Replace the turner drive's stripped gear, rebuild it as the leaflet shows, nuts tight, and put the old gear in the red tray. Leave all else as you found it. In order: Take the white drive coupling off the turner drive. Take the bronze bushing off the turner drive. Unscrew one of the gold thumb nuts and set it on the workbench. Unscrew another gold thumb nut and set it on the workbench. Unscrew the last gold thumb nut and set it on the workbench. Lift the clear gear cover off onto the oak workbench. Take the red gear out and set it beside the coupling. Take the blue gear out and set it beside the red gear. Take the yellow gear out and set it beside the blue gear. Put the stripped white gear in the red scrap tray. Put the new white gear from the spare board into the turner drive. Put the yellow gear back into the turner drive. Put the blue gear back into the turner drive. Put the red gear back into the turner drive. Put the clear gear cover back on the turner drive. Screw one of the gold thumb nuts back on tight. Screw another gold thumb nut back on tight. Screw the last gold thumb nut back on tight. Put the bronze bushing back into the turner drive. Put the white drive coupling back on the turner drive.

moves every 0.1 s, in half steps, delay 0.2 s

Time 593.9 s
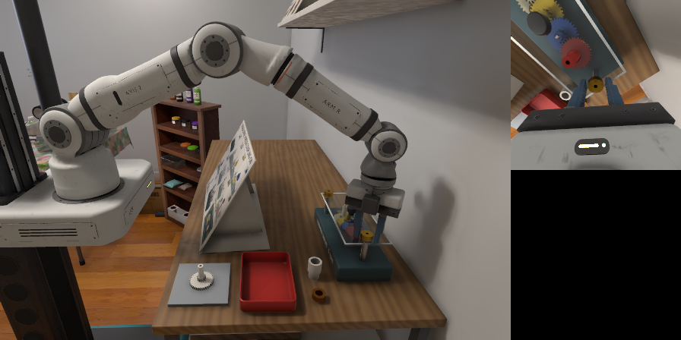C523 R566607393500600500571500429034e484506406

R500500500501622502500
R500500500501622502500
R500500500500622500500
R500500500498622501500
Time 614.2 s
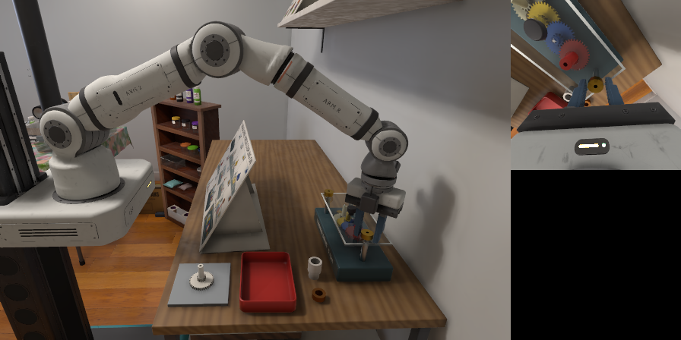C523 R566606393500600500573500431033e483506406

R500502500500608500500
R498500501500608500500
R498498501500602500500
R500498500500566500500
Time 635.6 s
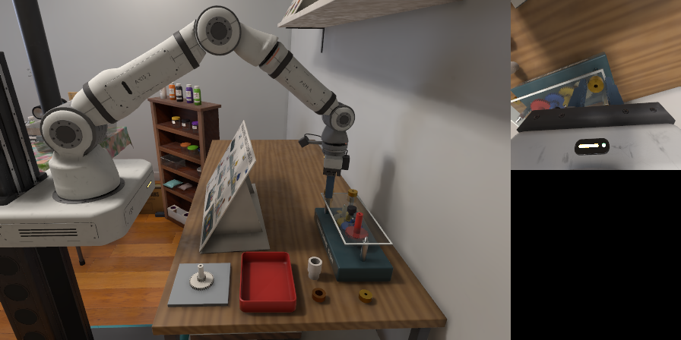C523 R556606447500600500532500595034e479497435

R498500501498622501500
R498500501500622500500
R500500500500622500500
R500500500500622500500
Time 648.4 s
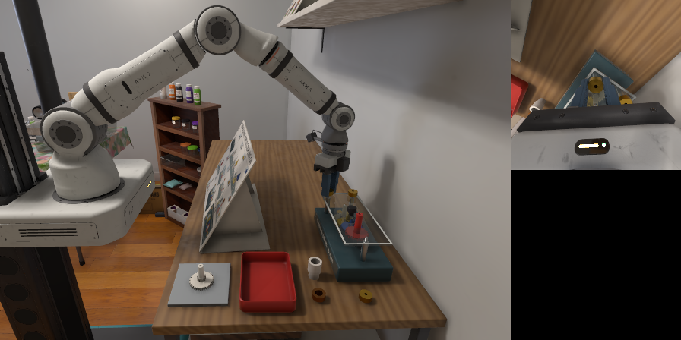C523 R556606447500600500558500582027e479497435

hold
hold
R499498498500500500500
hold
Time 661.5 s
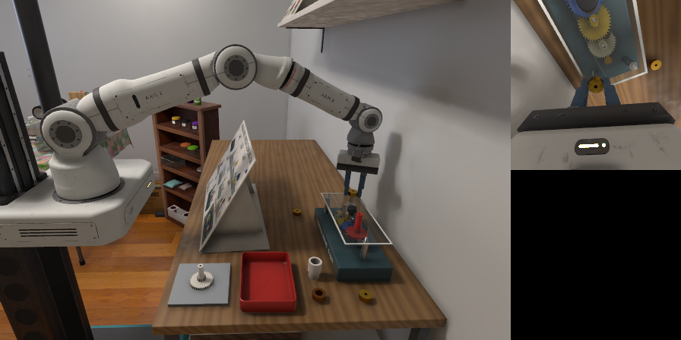C523 R574607447500600500400500510026e488516435

R502498499502380499500
R502498499501380497500
R502498499501382497500
R502498499502382499500
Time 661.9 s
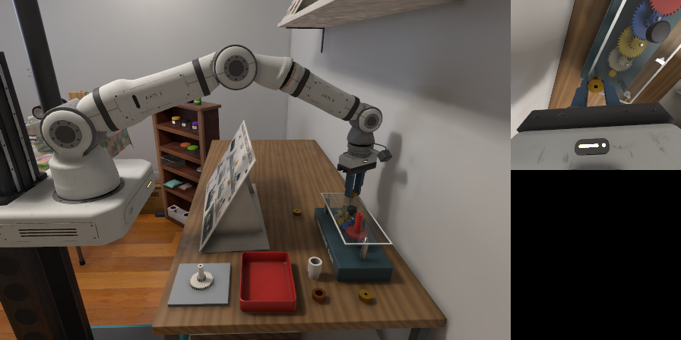C523 R574607447499600500421500439026e488516435

R502498499502380499500
R502498499502380499500
R502498499502382499500
R502498499502382499500
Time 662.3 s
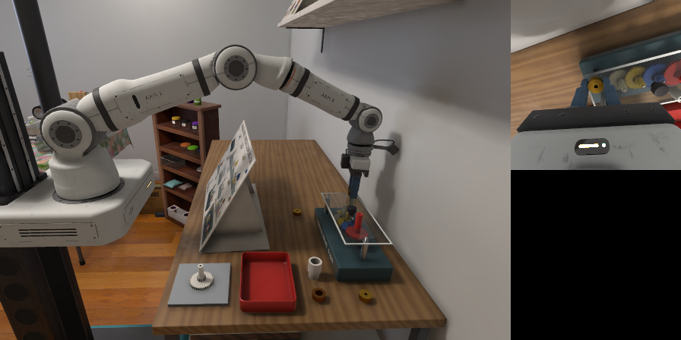C523 R574607447500600499505499400026e488516435

R502498499502380499500
R502498499503380501500
R502498499503382501500
R500498500503382501500
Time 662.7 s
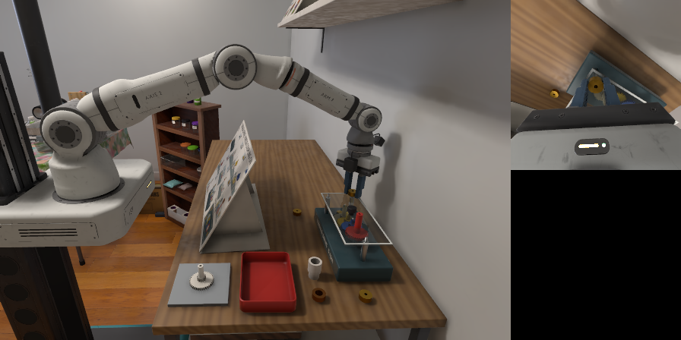C523 R574607447500600499579499438026e488516435

R500498500502380499500
R500498500502380499500
R500498500502382499500
R500498500502390499500
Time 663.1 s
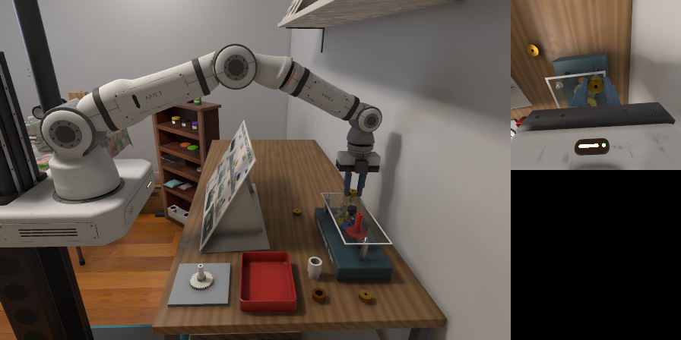C523 R574607447500600499600500509026e488515435

R500498500502430499500
R500498500502472499500
hold
hold
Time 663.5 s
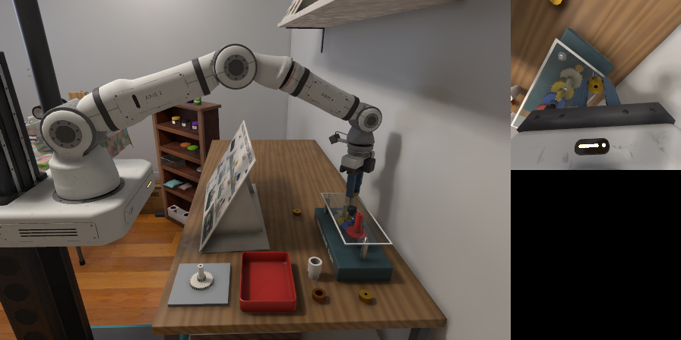C523 R574607447500600499569500572026e488515435

R500498500500502500510
R500498500500510500507
R500498500502548499500
R500498500500590500500
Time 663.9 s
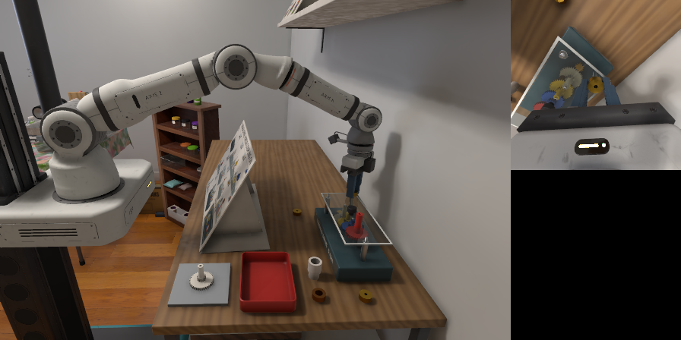C523 R574607447500600499568500573026e488515435

R499498498501612502500
R500500500500618500500
R500500500498618501500
R498500501498618501500
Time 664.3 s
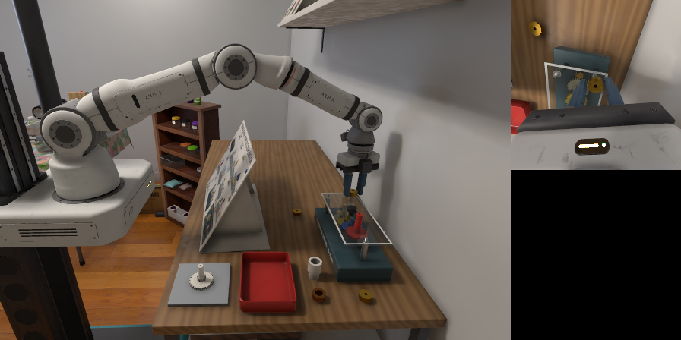C523 R574607447500600500600500507033e488515435

R498500501500618500500
R500498500500618500500
R499498498500618500500
R500500500501618502500
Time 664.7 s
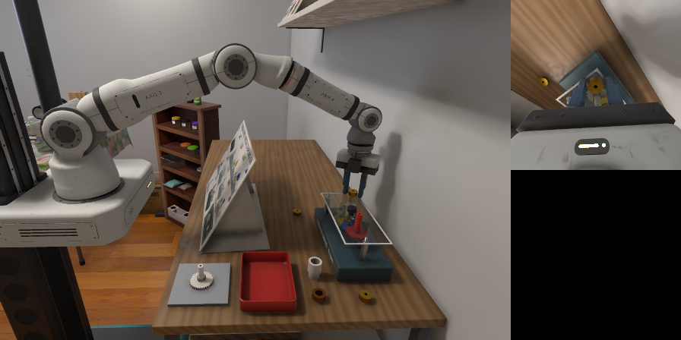C523 R574607447501600500578500438033e487515435

R500500500500618500500
R500500500498618501500
R500498500498618501500
R500500500500618500500
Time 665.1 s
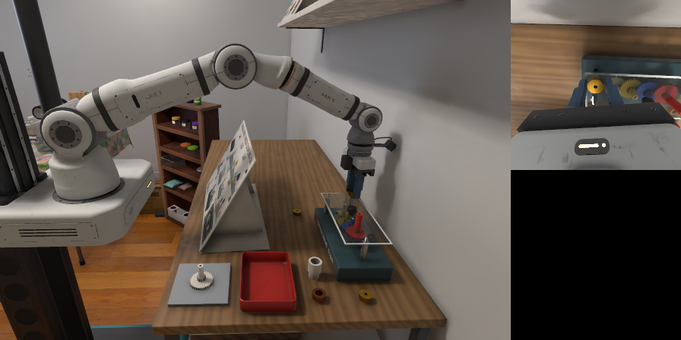C523 R574607447500600500504500400033e488515435

R500500500500618500500
R498498501500618500500
R498498501500618500500
R500500500500618500500
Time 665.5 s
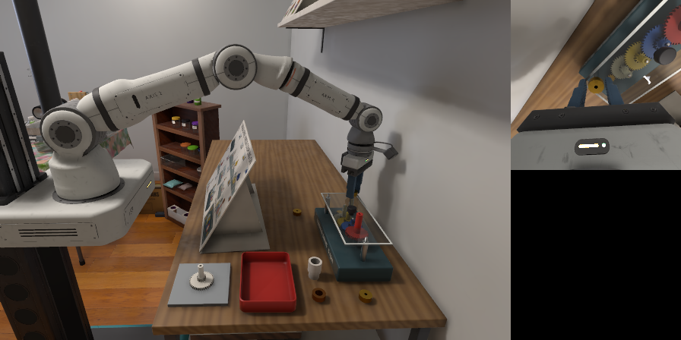C523 R574607447500600500420500440033e488516435

R499500498500618500500
R499500498500618500500
R500498500500618500500
R500498500498612501500
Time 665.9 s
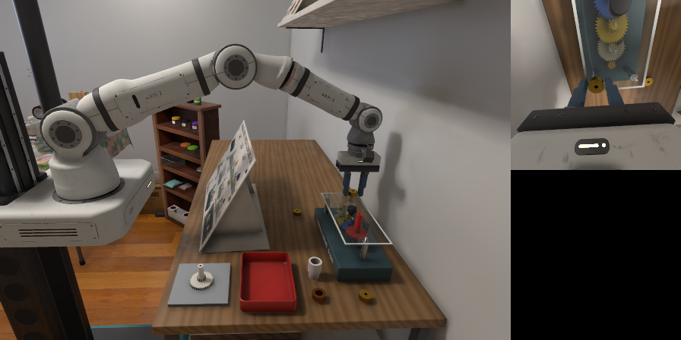C523 R574607447500600500402500521033e487515435

R500500500498572501500
hold
hold
hold
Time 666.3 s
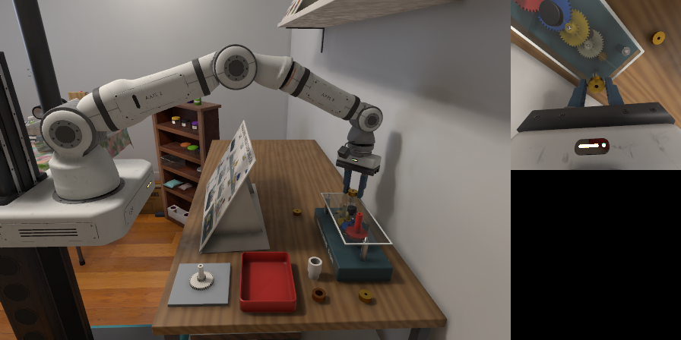C523 R574607447500600500426500568033e488516435

R500500500502500499467
R500498500502498499500
R500498500500496500500
R499498498500488500500
R499498498500452500500
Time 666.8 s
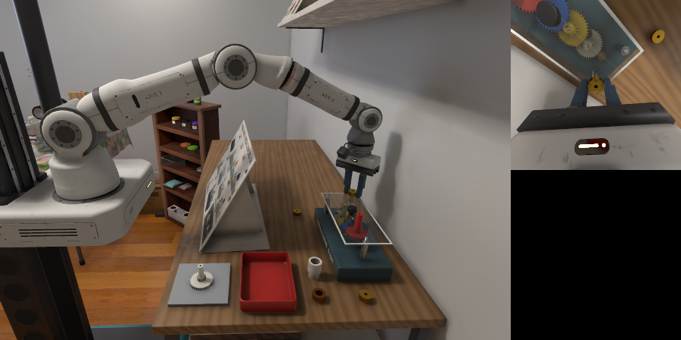C523 R574607447500600500426500567027e488515435

R499498498500414500500
R499498498500390500500
R501498497500384500500
R501498497502382499500
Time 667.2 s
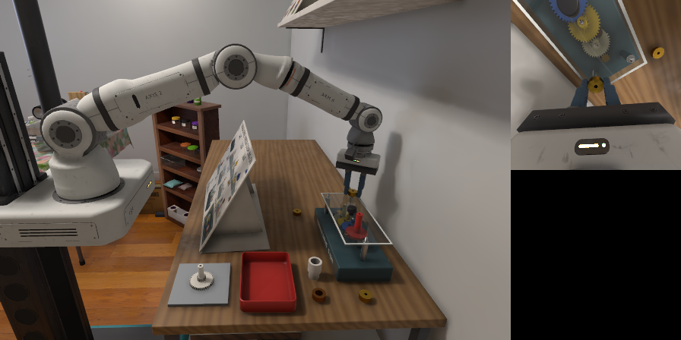C523 R574607447500600500405500530027e488515435

R501498497502382499500
R502498499502382499500
R502498499501382497500
R502498499502382499500
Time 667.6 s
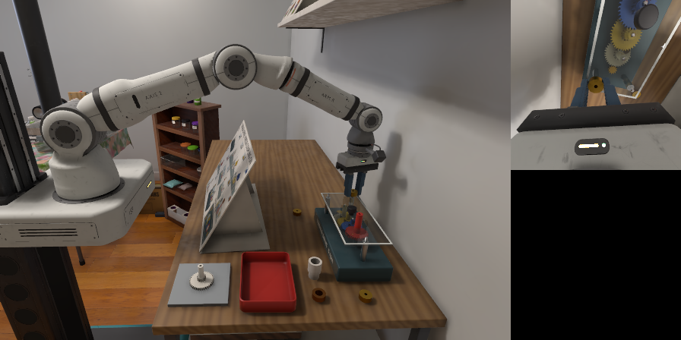C523 R574607447500600500410500457027e488516435

R502498499502382499500
R502498499502382499500
R502498499502380499500
R502498499502380499500
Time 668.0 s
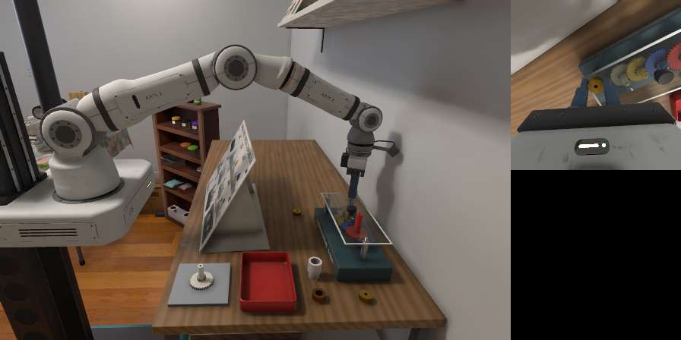C523 R574607447500600500473500404026e488516435

R502498499502382499500
R502498499502382499500
R502498499502382499500
R502498499503382501500
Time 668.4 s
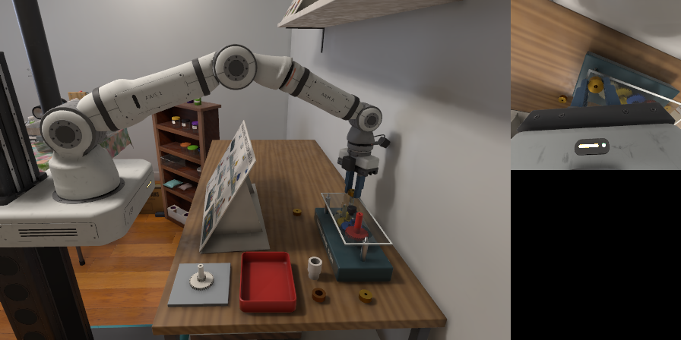C523 R574607447500600499555499417026e488516435

R500498500503382501500
R500498500503382501500
R500498500502382499500
R500498500502382499500
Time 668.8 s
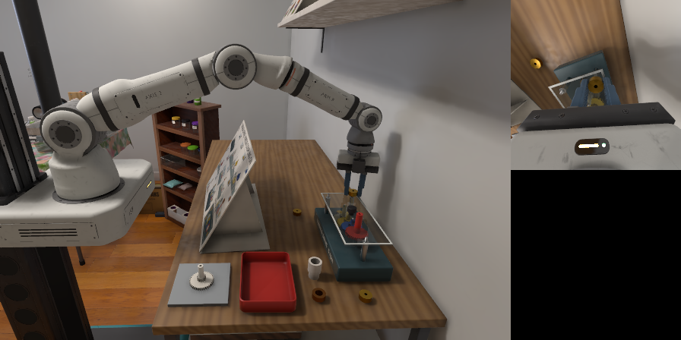C523 R574607447500600500600500498026e488515435

R500498500502390499500
R500498500502428499500
hold
hold
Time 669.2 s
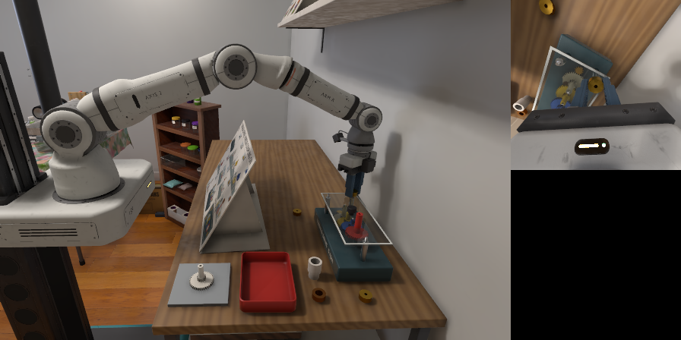C523 R574607447500600500576500565026e488515435

hold
R500498500500502500510
R500498500500510500507
R500498500500548500500
R500498500500590500500
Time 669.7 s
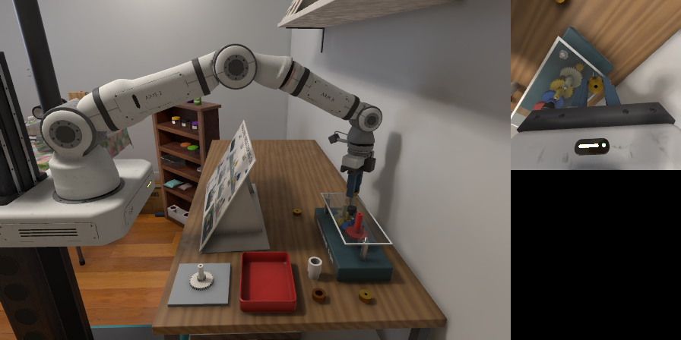C523 R574607447500600499568500573027e488515435

R500500500500612500500
R499500498500616500500
R499500498500618500500
R500498500500618500500
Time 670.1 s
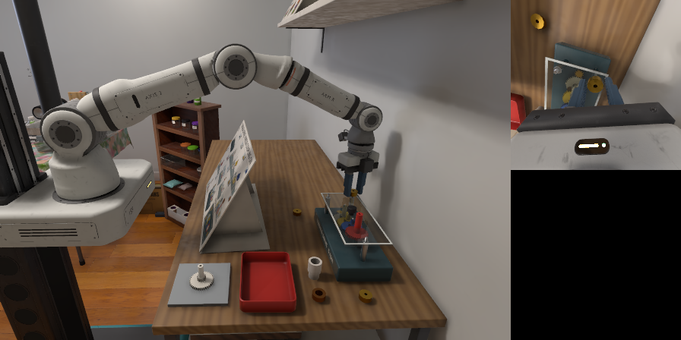C523 R574607447500600500596500528033e488515435

R498498501498618501500
R498500501499618503500
R500500500500618500500
R500500500500618500500
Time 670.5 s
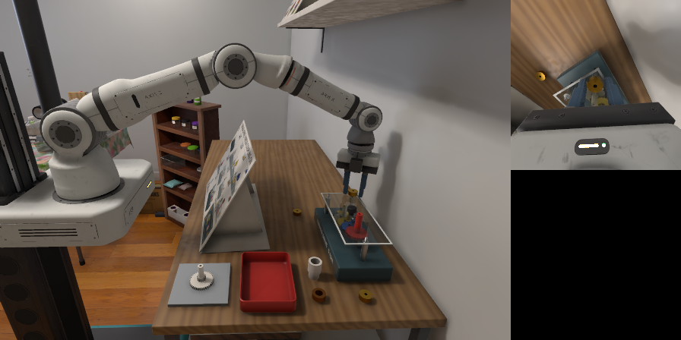C523 R574607447500600500584500446033e487515435

R500498500500618500500
R500500500500618500500
R500500500498618501500
R497500499498618501500
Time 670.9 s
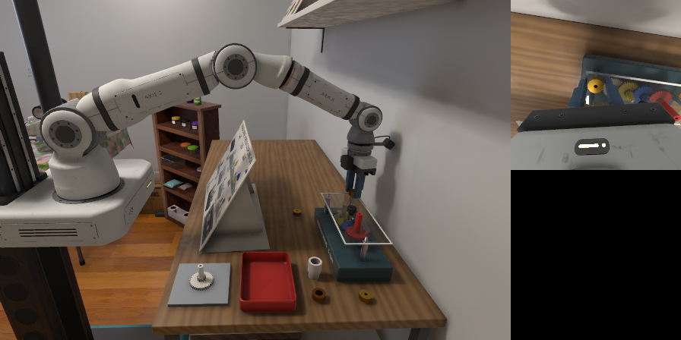C523 R574607447500600500515500401033e487515435

R498500501500618500500
R500498500500618500500
R500498500500618500500
R500500500500618500500
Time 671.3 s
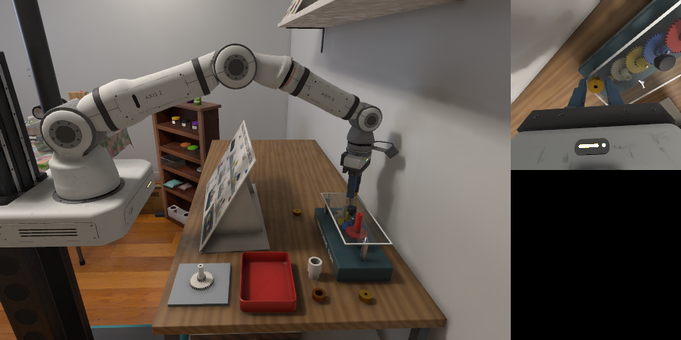C523 R574607447500600500435500424033e487515435

R500500500500618500500
R500498500500618500500
R500498500500618500500
R500498500500610500500
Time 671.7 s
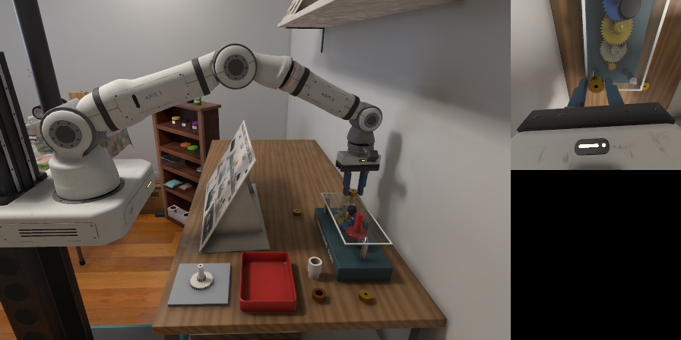C523 R574607447500600500400500500033e488515435

R499500498500572500500
hold
hold
hold
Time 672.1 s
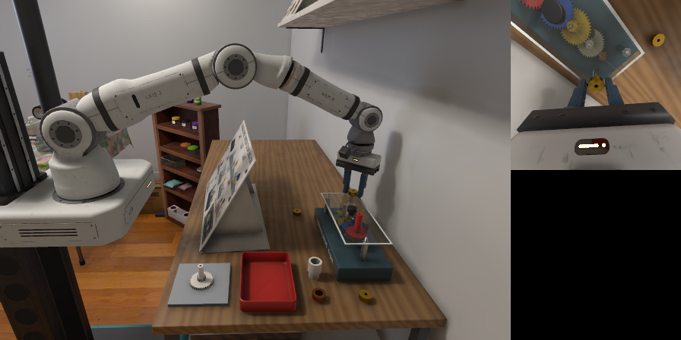C523 R574607447500600500425500566033e487515435

R500500500500500500467
R500500500500498500500
R500500500500496500500
R502498499500488500500
R500498500500452500500
